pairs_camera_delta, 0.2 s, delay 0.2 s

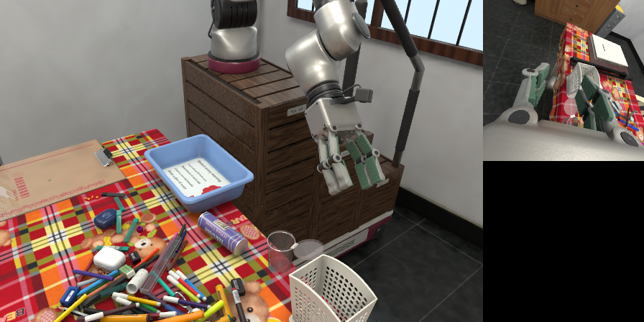R 195 31 694, 25 92 -29, -89 10 -45, 59. Camera 612, 0 -84 -54

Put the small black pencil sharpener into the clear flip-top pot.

position x=-103 y=+42 z=-20 rotation rx=-3.2 ry=+20.3 rz=+8.1 grip=-7
